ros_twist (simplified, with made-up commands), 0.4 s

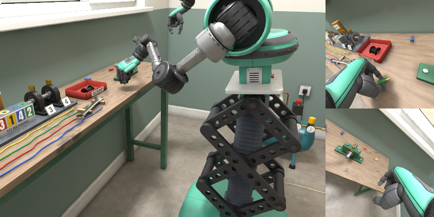R 429 -350 1038, -5 1 -100, 98 -18 -5, 17, tips 15 24 125, 15 69 125, 6 44 75, -10 40 67, -21 39 60. L 574 -20 836, 20 -17 -97, -63 -77 0, 3, tips 15 -34 124, 16 -59 126, 7 -44 67, -10 -42 59, -21 -41 53. Base. Camera -43 1049 1227, 33 -85 -40, -93 -37 1

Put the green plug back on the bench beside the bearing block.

right_twist: {linear: {x: 0.000, y: 0.000, z: 0.000}, angular: {x: 0.00, y: 0.00, z: 0.00}}
right_gripper: {position: 0.017}
right_thumb: {thumb_x: 0.000, thumb_y: 0.000, thumb_z: 0.000}
right_index: {index_x: 0.000, index_y: 0.000, index_z: 0.000}
right_middle: {middle_x: 0.000, middle_y: 0.000, middle_z: 0.000}
right_ring: {ring_x: 0.000, ring_y: 0.000, ring_z: 0.000}
right_little: {little_x: 0.000, little_y: 0.000, little_z: 0.000}
left_twist: {linear: {x: -0.002, y: -0.043, z: -0.040}, angular: {x: -0.01, y: -0.01, z: -0.09}}
left_gripper: {position: 0.000}
left_thumb: {thumb_x: 0.000, thumb_y: 0.000, thumb_z: 0.000}
left_index: {index_x: 0.000, index_y: 0.000, index_z: 0.000}
left_middle: {middle_x: 0.000, middle_y: 0.001, middle_z: 0.004}
left_ring: {ring_x: 0.002, ring_y: 0.001, ring_z: 0.004}
left_little: {little_x: -0.001, little_y: 0.000, little_z: 0.003}
cmd_vel: {linear: {x: 0.000, y: 0.000}, angular: {z: 0.000}}
